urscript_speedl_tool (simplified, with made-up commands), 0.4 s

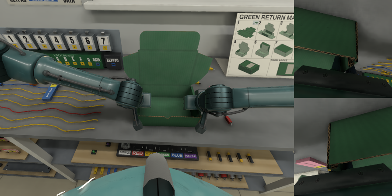R 185 417 366, 1 80 60, -100 -1 2, 9. L -38 411 374, 4 80 59, -100 1 6, 14. Base. Head 3 46. Camera 443, 0 71 70, 100 0 0

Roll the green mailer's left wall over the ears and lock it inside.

right: speedl(in_tool([0.000, 0.000, 0.000, 0.00, 0.00, 0.00]), a=5)
right: rq_move(255)
left: speedl(in_tool([-0.005, 0.000, -0.005, 0.00, 0.00, 0.01]), a=5)
left: rq_move(235)
set_base([0.000, 0.000, 0.000])
set_head([0.00, 0.00])
